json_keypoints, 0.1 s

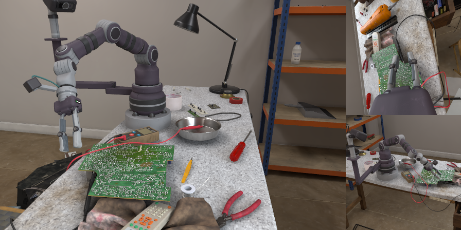R 425 -48 868, 57 33 -75, 5 -93 -36, 22. Camera 896 275 1112, -93 -19 -32, -20 98 0
{"arm": {"points": [356.1, -86.9, 958.3, 424.0, -28.3, 875.8, 426.1, -67.4, 860.5]}}

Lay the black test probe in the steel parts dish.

{"arm": {"points": [355.6, -90.6, 928.2, 416.2, -14.6, 854.8, 424.1, -51.1, 835.6]}}
